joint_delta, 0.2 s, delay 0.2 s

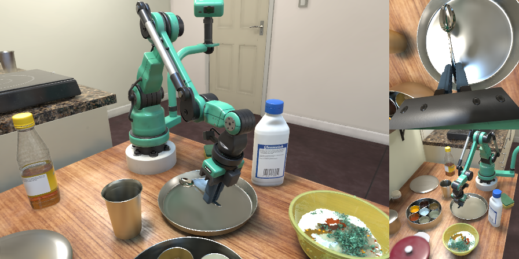R joints 21 32 136 -6 107 -3, 267 -124 60, -30 2 -95, 32 94 -9, 7. Camera 485 -524 396, -50 78 -39, 85 53 -2

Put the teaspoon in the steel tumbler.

R545360420440405583493
